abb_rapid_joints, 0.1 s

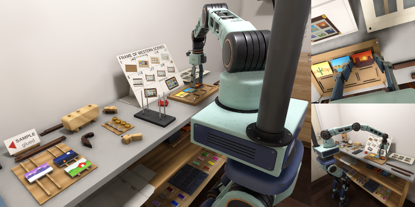R joints 48 72 0 42 0 65 -49, 487 -513 43, 0 0 -100, 1 -100 0, 77. Torso joints 384. Base. Camera -164 573 477, 62 -66 -41, -75 -66 -6
MoveAbsJ [48.4,72.0,0.4,42.5,-0.3,65.4,-48.6], vmax, fine, tool0;
g_MoveTo 77.2;
Set_torso [384.0];
Set_base [0.0,0.0,0.0];

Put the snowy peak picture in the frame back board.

MoveAbsJ [46.9,67.1,0.3,50.5,-0.3,62.3,-47.0], vmax, fine, tool0;
g_MoveTo 84.4;
